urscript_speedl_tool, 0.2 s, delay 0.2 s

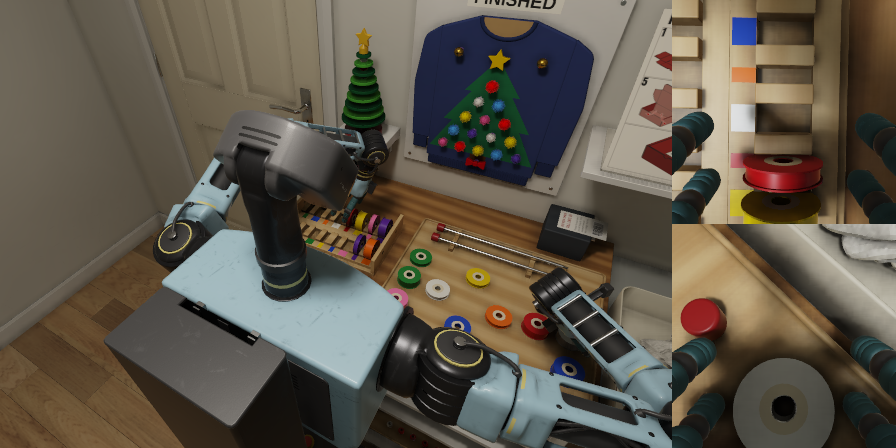R 494 767 494, 55 82 16, 28 0 -96, 73, tips 18 -45 131, 19 44 131, -19 44 132, -19 -44 132. L 3 723 891, -30 94 16, 47 0 88, 77, tips 19 47 131, 19 -46 131, -19 -46 131, -19 47 131. Base. Camera 802, -3 66 75, 100 4 0

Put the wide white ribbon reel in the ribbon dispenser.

speedl(in_tool([0.030, 0.002, -0.063, -0.02, -0.15, 0.07]), a=5) # right
rq_move(113) # right
set_thumb([0.000, 0.011, 0.000]) # right
set_index([0.000, -0.007, 0.000]) # right
set_middle([0.000, -0.005, 0.000]) # right
set_ring([0.000, 0.000, 0.000]) # right
speedl(in_tool([-0.186, -0.054, -0.097, 0.00, -0.67, 0.04]), a=5) # left
rq_move(97) # left
set_thumb([0.000, -0.019, 0.000]) # left
set_index([0.000, 0.037, 0.000]) # left
set_middle([0.000, 0.035, -0.002]) # left
set_ring([0.000, -0.038, -0.001]) # left
set_base([0.000, 0.000, 0.00])
